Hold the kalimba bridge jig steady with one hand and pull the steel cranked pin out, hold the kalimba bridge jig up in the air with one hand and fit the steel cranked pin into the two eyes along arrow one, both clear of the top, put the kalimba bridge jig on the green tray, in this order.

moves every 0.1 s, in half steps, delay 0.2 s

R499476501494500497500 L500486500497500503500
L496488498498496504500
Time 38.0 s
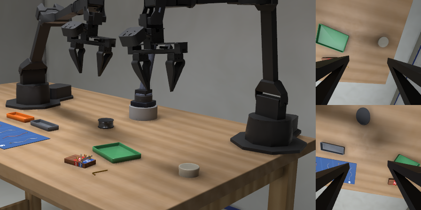C511 R454546592499600501587501450066 L506546526501600501587500450066

L487492495501490507500
L478500493507480507500
L468512489511470509500
L462524488515462508500
L458528490515458508500
L457530491517458509500
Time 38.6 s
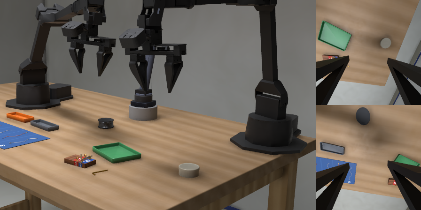C511 R454546592499600501587501450066 L504547526499600504591503458066

L457530491517458509500
L458530490517458509500
L458528490518456508500
L457528488518456508500
L455528489517456509500
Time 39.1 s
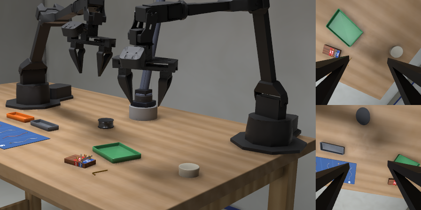C511 R454547592499600501587501450066 L496555525493599515599509486066

L455528489517458509500
L457526491517458509500
L459530491518456508500
L464536493520456507500
L465538494520456507500
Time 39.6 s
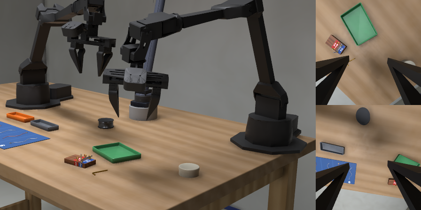C511 R454547592499600501587501450066 L489562525484596525598512516066

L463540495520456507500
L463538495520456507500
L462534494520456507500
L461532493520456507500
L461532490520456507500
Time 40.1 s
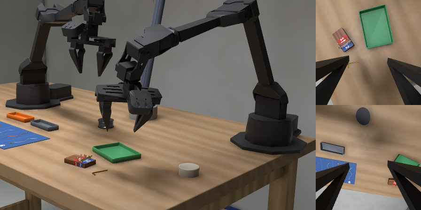C511 R454547592499600501587501450066 L482570524473591531588510546066

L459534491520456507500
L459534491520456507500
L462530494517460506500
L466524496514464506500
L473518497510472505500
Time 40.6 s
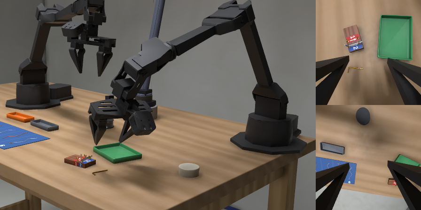C511 R454547592499600501587501450066 L474577523461586533571505571066

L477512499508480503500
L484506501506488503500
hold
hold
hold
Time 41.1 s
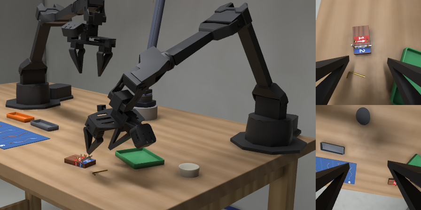C511 R454547592499600501587501450066 L470582522453582532557500582066

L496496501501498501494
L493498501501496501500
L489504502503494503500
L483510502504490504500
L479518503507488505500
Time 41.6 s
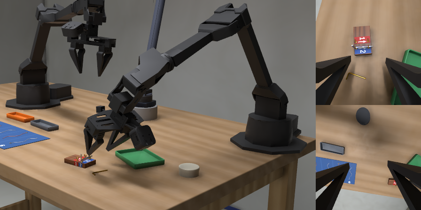C511 R454547592499600501587501450066 L469583522452582532555500583060

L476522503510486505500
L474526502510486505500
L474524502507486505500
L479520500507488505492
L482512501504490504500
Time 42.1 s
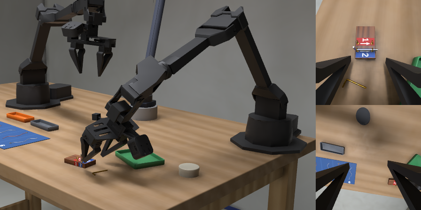C511 R454547592499600501587501450066 L466588523448579532549496587060

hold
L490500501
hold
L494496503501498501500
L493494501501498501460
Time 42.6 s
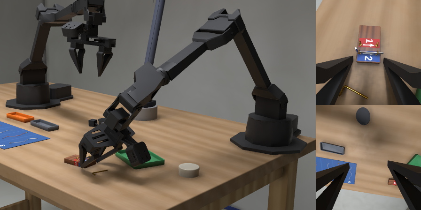C511 R454547592499600501587501450066 L464591523446578532545495589052

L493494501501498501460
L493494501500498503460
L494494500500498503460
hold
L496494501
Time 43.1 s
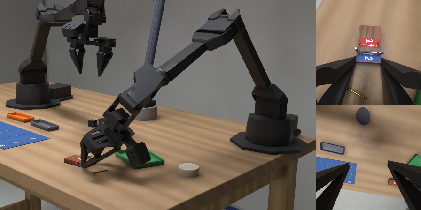C511 R454547592499600501587501450066 L463591523445578532544494590039

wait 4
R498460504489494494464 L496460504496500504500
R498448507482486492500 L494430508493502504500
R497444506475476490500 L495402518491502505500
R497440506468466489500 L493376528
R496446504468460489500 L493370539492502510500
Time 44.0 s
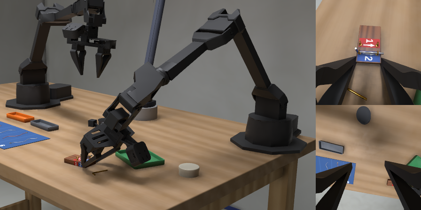C511 R454547592500600500589500454052 L464590523446578532543493590039

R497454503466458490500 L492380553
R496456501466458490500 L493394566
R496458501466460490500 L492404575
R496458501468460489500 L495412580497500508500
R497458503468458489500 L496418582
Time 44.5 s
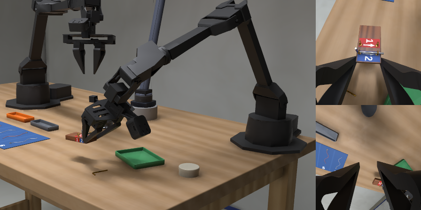C511 R454546592506599485598491480030 L463576532447579531544494590039

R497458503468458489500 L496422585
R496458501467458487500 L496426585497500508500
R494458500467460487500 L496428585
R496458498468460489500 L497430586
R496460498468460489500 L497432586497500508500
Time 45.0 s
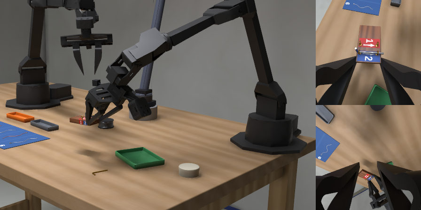C511 R454546592517595473598486512030 L463569548447578532544493590039

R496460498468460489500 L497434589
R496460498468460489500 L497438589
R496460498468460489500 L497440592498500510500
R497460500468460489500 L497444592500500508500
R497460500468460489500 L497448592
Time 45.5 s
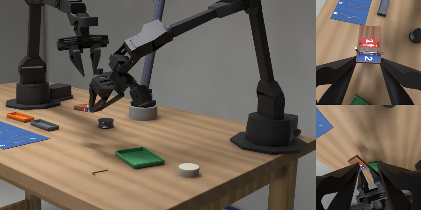C511 R454547591530589465590487542030 L463564564447579532543492590039

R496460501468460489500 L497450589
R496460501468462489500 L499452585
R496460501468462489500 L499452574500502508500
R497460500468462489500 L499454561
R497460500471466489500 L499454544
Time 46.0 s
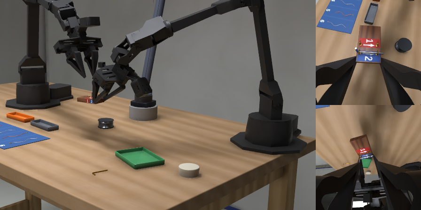C511 R454547591544581462572493569030 L462562581448579533543491590039

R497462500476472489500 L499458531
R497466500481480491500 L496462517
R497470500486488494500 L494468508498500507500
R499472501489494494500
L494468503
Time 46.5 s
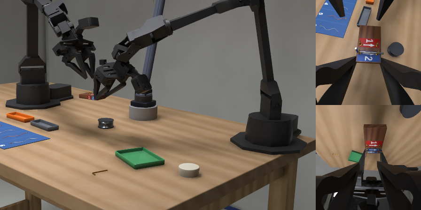C511 R455547590555575464555500584030 L462561588448579534544491589039

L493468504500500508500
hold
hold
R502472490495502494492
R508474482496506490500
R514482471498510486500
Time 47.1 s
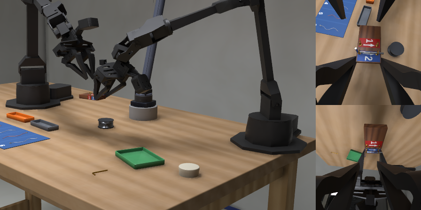C511 R455548590557574464553501585030 L462561588449579533543491590039

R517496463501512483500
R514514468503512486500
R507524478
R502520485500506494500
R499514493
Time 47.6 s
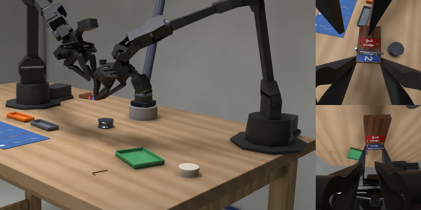C511 R457549587560571462557496582022 L462561588449579533544491590039

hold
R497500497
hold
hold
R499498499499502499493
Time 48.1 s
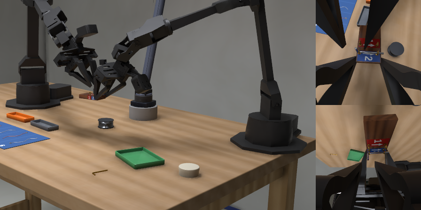C511 R457552586560570462558494581022 L462561588449579533544491590039

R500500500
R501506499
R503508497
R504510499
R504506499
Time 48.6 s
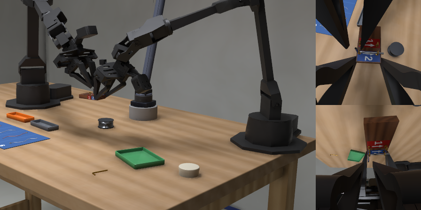C511 R457553586560570461559494581015 L462561588449579533544491590039

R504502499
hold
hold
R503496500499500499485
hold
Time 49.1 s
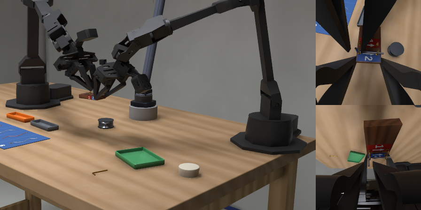C511 R457555585560570461559494581015 L462561588449579533544491590039

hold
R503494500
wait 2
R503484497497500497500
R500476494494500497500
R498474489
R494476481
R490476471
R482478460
